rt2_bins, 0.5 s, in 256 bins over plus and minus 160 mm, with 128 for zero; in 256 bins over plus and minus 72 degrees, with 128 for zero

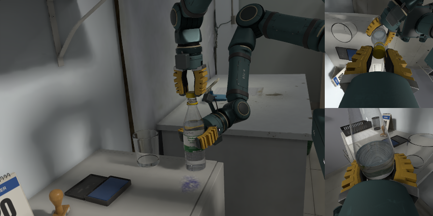R 511 3 95, 55 81 -18, 83 -56 0, 53. L 504 -6 235, 0 0 -100, -99 14 0, 25. Camera 298 774 427, 34 -90 -28, -94 -33 -8

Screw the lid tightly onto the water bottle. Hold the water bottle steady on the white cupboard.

0 128 128 128 128 128 128 128 128 128 119 128 128 128 236
